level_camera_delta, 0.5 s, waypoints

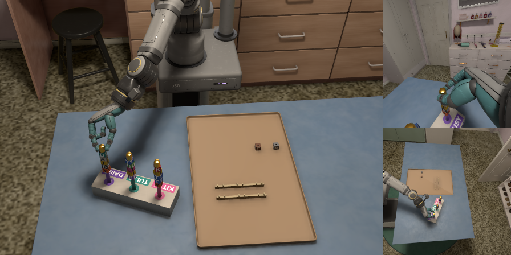R -222 835 751, 3 67 -74, -100 6 2, 4, tips 14 27 104, 13 49 106, 6 37 54. Base. Camera 1852, 0 71 70, 100 0 0

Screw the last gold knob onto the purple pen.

R500500502500500501496t500508497i501492498m500500500
